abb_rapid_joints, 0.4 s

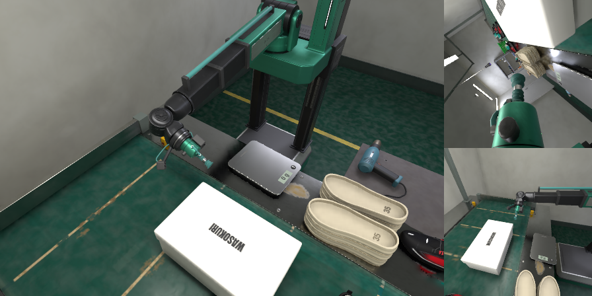R joints -2 84 134 134 70 -86 11, 793 212 962, 0 94 -34, -27 -33 -91, 40. Torso joints 600. Camera 1179 543 1547, -56 -42 -71, -60 80 0
MoveAbsJ [-2.4,84.5,133.5,133.5,70.3,-85.9,11.2], vmax, fine, tool0;
g_MoveTo 40.0;
Set_torso [599.8];

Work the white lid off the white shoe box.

MoveAbsJ [3.1,78.3,185.4,185.4,86.6,-92.2,6.7], vmax, fine, tool0;
